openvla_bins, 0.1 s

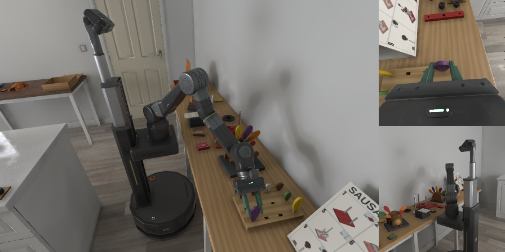R 246 322 696, 16 97 -19, -98 14 -12, 37. Base. Camera 744, -5 -84 -53

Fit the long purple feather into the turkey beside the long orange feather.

128 120 124 128 128 128 0 128 128 128
